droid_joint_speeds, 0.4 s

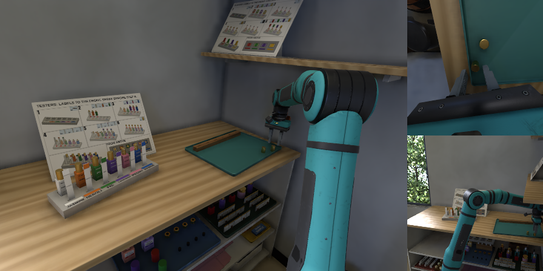R joints 30 15 92 0 73 28, 704 -367 60, 0 0 -100, 85 53 0, 36. Camera -93 339 488, 86 -34 -38, -35 -94 5

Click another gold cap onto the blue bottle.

[0.01, 0.02, 0.09, 0.02, -0.12, -0.01, 0.76]
